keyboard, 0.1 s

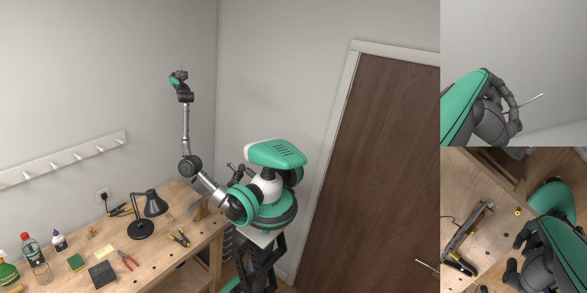R 64 1227 1383, -66 37 -65, 22 93 31, 6, tips 18 32 107, 18 62 108, 7 44 74, -10 40 66, -21 39 59. L -179 414 1401, 32 -28 90, 92 -13 -36, 0, tips 18 -39 106, 19 -51 108, 7 -45 63, -10 -43 56, -22 -42 51. Base. Camera 1406, 2 52 85, 100 -3 0

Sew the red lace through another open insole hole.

L> d3 f22 w7 k1 e2 j2
